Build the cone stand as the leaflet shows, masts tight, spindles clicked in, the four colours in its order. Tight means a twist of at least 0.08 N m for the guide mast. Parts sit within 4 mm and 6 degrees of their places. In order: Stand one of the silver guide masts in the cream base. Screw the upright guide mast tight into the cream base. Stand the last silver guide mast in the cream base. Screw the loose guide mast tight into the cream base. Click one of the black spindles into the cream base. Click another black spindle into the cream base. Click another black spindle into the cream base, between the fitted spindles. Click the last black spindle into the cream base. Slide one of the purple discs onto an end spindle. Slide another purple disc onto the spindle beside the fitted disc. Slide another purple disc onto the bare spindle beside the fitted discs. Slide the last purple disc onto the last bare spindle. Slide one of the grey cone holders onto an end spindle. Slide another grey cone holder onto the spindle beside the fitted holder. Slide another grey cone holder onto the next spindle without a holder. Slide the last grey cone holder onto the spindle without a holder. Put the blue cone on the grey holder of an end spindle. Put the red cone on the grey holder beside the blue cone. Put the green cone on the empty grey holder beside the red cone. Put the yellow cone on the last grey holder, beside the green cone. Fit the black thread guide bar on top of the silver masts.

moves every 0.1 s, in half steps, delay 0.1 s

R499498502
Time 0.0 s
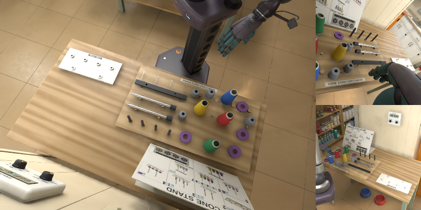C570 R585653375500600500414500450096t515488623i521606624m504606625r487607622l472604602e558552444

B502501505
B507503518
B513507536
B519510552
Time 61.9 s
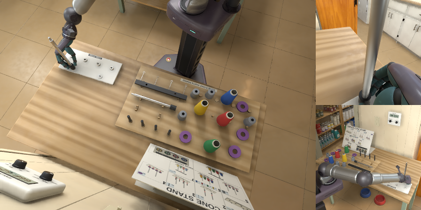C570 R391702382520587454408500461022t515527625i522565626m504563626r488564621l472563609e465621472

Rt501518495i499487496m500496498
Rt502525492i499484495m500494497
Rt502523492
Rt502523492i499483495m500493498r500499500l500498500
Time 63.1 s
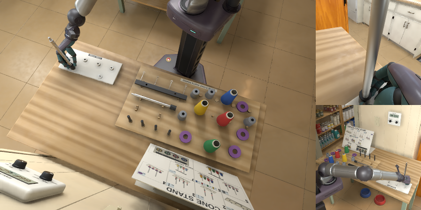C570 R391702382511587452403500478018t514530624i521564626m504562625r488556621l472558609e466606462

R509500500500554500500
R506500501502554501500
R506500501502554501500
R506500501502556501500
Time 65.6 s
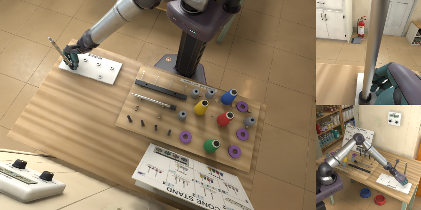C570 R392702382471587460420501560040t515519624i521574626m504573625r488572621l473575609e495599385

Rt500501500
Ri500499500
R502500501
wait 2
R501500503500490500500
R501500503500478500500
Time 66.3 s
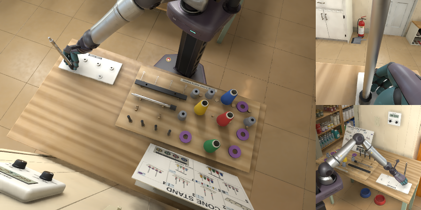C570 R392703381471587460420501560039t515520624i521573626m504573625r488573621l472575609e495598386

R500500504500466500500
R500500504500458500500
R499496502500452500500
R497494501499448502500
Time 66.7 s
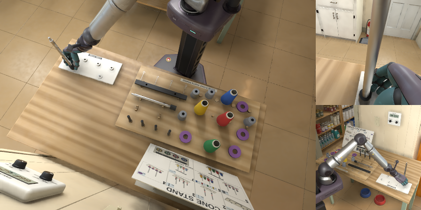C570 R392703382478587456411501545039t515520624i521573626m504573625r488574621l472575609e485592402

R496494500499446502500
R496494500497446501500
R496494500497446501500
R496494503497446501500
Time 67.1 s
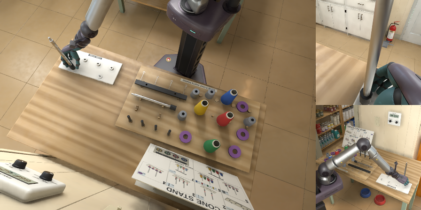C570 R392704381492587452402501518039t515520624i521573626m504573625r488574621l472575609e474591429

R496494503497446501500
R495494504497446501500
R494492503499446502500
R493492505499448502500t500505500i500493499m500495500r500496500l500495500
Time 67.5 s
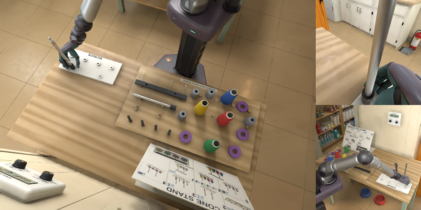C570 R393704381507587451401501488039t515520624i521573626m504573625r488573621l472575609e467603457

R493492505499454502500
R497494505497462501500t500505500i500494500m500495500r500496500l500495500
R500496504t500504500i500496500m500495500r500496500l500495500
Rt500504500i500496500m500495500r500496500l500495500
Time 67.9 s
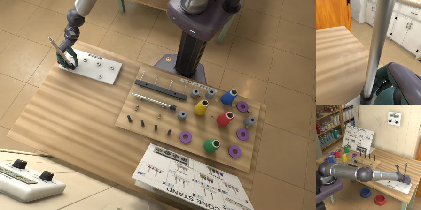C570 R392703381518587454407500464027t515525624i521567625m504568625r488569621l472570609e465619472

Rt500504500i500499500m500495500r500496500l500495500
R502498501500498500500t500504500m500495500r500496500l500495500
R504500500500498500500t500502500m501500500r500496500l500495500
Rt500508498i500493498m501498499r500494500
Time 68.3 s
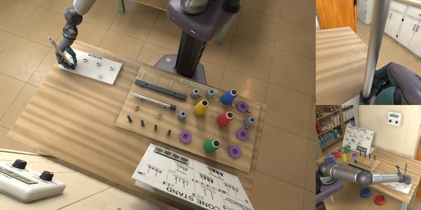C570 R391702382519587454408500461022t515528625i521566626m503564626r488564621l472563609e465621472

R504500500t501516495i500489497m501496498
Rt501516495i500489497m500494498
Rt501516495i499488497m500493498l500499500
hold
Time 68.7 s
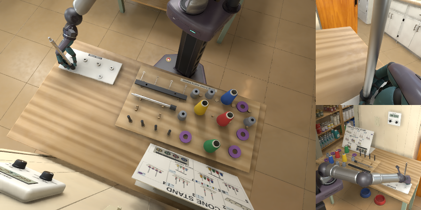C570 R392703382519587454408500461019t515531624i521565626m504564625r488559621l473560609e465621473

hold
R504498500500510500500
R504498500500520500500
R507500499500534500500
R507500499500542500500t502517494
R509500500501550498500t502519494i499487496m500493497
